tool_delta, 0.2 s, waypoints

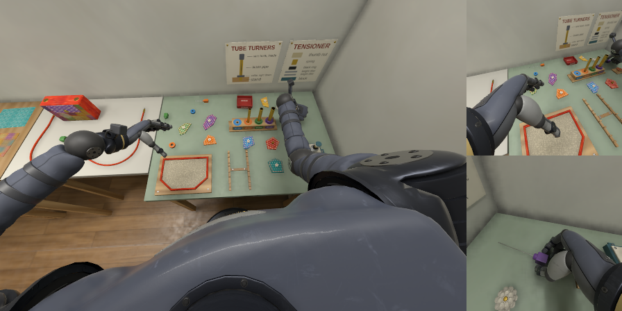R 347 683 587, 8 90 43, 99 0 -17, 17, tips 15 24 124, 15 70 126, 6 43 74, -9 40 66, -21 39 59. L -245 487 297, 56 83 2, 4 0 -100, 96, tips 15 12 123, 21 -106 124, 4 -106 125, -13 -107 122, -28 -104 102. Base. Camera 1499, 0 90 43, 100 0 0

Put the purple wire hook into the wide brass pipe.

R500500500500500500499t500501499i500500500m499500500l500500500 L500500500 B500500500
